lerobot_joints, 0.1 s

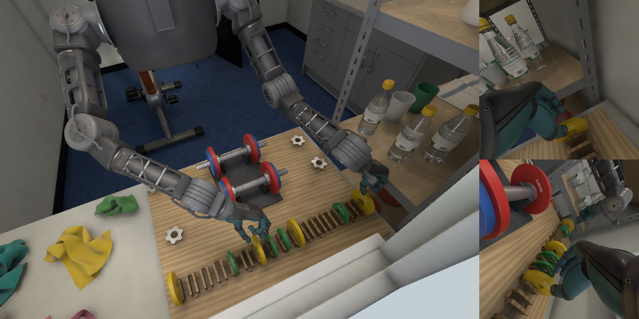R joints 56 10 -72 59 73 -38 -67, 648 69 129, 49 4 -87, -7 100 1, 23, tips 15 27 124, 23 66 125, 6 66 125, -10 40 67. L joints 35 13 -1 63 -25 -88 90, 636 468 130, 17 1 -98, 8 -100 1, 23, tips 15 -28 124, 23 -66 125, 6 -66 125, -10 -41 66. Torso joints 487. Base. Camera 888 -11 788, -62 16 -77, 32 94 -7
{"right_j1.pos": 56.3, "right_j2.pos": 10.0, "right_j3.pos": -71.8, "right_j4.pos": 59.5, "right_j5.pos": 73.0, "right_j6.pos": -38.4, "right_j7.pos": -66.7, "right_grip.pos": 24, "right_thumb_x.pos": 15.0, "right_thumb_y.pos": 27.4, "right_thumb_z.pos": 124.4, "right_index_x.pos": 23.4, "right_index_y.pos": 65.8, "right_index_z.pos": 125.1, "right_middle_x.pos": 6.2, "right_middle_y.pos": 66.0, "right_middle_z.pos": 125.1, "right_ring_x.pos": -10.1, "right_ring_y.pos": 40.3, "right_ring_z.pos": 66.6, "left_j1.pos": 34.8, "left_j2.pos": 13.1, "left_j3.pos": -0.6, "left_j4.pos": 63.2, "left_j5.pos": -25.3, "left_j6.pos": -88.3, "left_j7.pos": 90.2, "left_grip.pos": 24, "left_thumb_x.pos": 14.8, "left_thumb_y.pos": -27.6, "left_thumb_z.pos": 124.4, "left_index_x.pos": 23.4, "left_index_y.pos": -65.6, "left_index_z.pos": 125.2, "left_middle_x.pos": 6.3, "left_middle_y.pos": -65.8, "left_middle_z.pos": 124.8, "left_ring_x.pos": -10.0, "left_ring_y.pos": -40.7, "left_ring_z.pos": 65.9, "t1.pos": 487.3, "forward.pos": 0.0, "left.pos": 0.0, "turn_left.pos": 0.0}

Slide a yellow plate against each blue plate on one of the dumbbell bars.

{"right_j1.pos": 56.6, "right_j2.pos": 8.1, "right_j3.pos": -71.3, "right_j4.pos": 56.2, "right_j5.pos": 74.4, "right_j6.pos": -38.4, "right_j7.pos": -69.5, "right_grip.pos": 24, "right_thumb_x.pos": 14.9, "right_thumb_y.pos": 27.3, "right_thumb_z.pos": 124.4, "right_index_x.pos": 23.8, "right_index_y.pos": 65.4, "right_index_z.pos": 125.6, "right_middle_x.pos": 6.2, "right_middle_y.pos": 66.2, "right_middle_z.pos": 125.1, "right_ring_x.pos": -10.1, "right_ring_y.pos": 40.3, "right_ring_z.pos": 66.9, "left_j1.pos": 34.6, "left_j2.pos": 13.1, "left_j3.pos": -0.6, "left_j4.pos": 63.4, "left_j5.pos": -25.3, "left_j6.pos": -88.2, "left_j7.pos": 90.2, "left_grip.pos": 24, "left_thumb_x.pos": 14.9, "left_thumb_y.pos": -27.3, "left_thumb_z.pos": 123.8, "left_index_x.pos": 23.2, "left_index_y.pos": -65.5, "left_index_z.pos": 125.3, "left_middle_x.pos": 6.3, "left_middle_y.pos": -66.0, "left_middle_z.pos": 124.9, "left_ring_x.pos": -10.0, "left_ring_y.pos": -40.7, "left_ring_z.pos": 66.0, "t1.pos": 487.3, "forward.pos": 0.1, "left.pos": 0.0, "turn_left.pos": 0.0}
